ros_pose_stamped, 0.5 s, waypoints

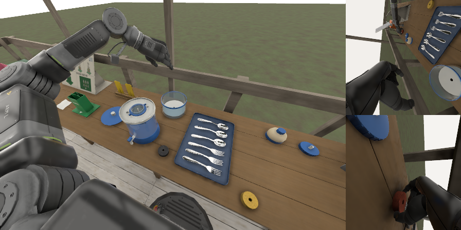R 603 -669 19, 10 -64 -76, 99 15 0, 34, tips 15 13 125, 15 80 126, 6 44 74, -10 40 66, -21 39 60. L 549 287 331, 60 -3 -80, 4 100 0, 45, tips 15 -6 125, 15 -87 126, 6 -44 74, -10 -41 65, -22 -39 60. Base. Head 24 45. Camera 97 32 575, 60 29 -75, 40 -91 -3
right_pose: {position: {x: 0.6034, y: -0.6688, z: 0.0186}, orientation: {x: 0.613, y: 0.711, z: -0.223, w: 0.261}}
right_gripper: {position: 0.0338}
right_thumb: {thumb_x: 0.0148, thumb_y: 0.0129, thumb_z: 0.1245}
right_index: {index_x: 0.0149, index_y: 0.0797, index_z: 0.1257}
right_middle: {middle_x: 0.0060, middle_y: 0.0436, middle_z: 0.0738}
right_ring: {ring_x: -0.0098, ring_y: 0.0401, ring_z: 0.0658}
right_little: {little_x: -0.0215, little_y: 0.0386, little_z: 0.0595}
left_pose: {position: {x: 0.5494, y: 0.2866, z: 0.3311}, orientation: {x: 0.020, y: 0.947, z: -0.008, w: 0.319}}
left_gripper: {position: 0.0445}
left_thumb: {thumb_x: 0.0154, thumb_y: -0.0059, thumb_z: 0.1247}
left_index: {index_x: 0.0147, index_y: -0.0872, index_z: 0.1257}
left_middle: {middle_x: 0.0062, middle_y: -0.0436, middle_z: 0.0739}
left_ring: {ring_x: -0.0098, ring_y: -0.0407, ring_z: 0.0654}
left_little: {little_x: -0.0217, little_y: -0.0386, little_z: 0.0597}
base: {forward: 0.0000, left: 0.0000, turn_left: 0.000}
head: {pan: 0.417, tilt: 0.786}

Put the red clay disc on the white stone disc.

right_pose: {position: {x: 0.6015, y: -0.6557, z: 0.0441}, orientation: {x: 0.614, y: 0.712, z: -0.222, w: 0.259}}
right_gripper: {position: 0.0166}
right_thumb: {thumb_x: 0.0164, thumb_y: 0.0299, thumb_z: 0.1222}
right_index: {index_x: 0.0161, index_y: 0.0631, index_z: 0.1234}
right_middle: {middle_x: 0.0060, middle_y: 0.0437, middle_z: 0.0681}
right_ring: {ring_x: -0.0098, ring_y: 0.0401, ring_z: 0.0610}
right_little: {little_x: -0.0204, little_y: 0.0394, little_z: 0.0547}
left_pose: {position: {x: 0.5496, y: 0.2858, z: 0.3314}, orientation: {x: 0.019, y: 0.948, z: -0.006, w: 0.318}}
left_thumb: {thumb_x: 0.0154, thumb_y: -0.0067, thumb_z: 0.1246}
left_index: {index_x: 0.0148, index_y: -0.0877, index_z: 0.1257}
left_middle: {middle_x: 0.0062, middle_y: -0.0438, middle_z: 0.0738}
left_ring: {ring_x: -0.0099, ring_y: -0.0408, ring_z: 0.0647}
left_little: {little_x: -0.0215, little_y: -0.0386, little_z: 0.0597}
base: {forward: 0.0001, left: 0.0004, turn_left: 0.000}
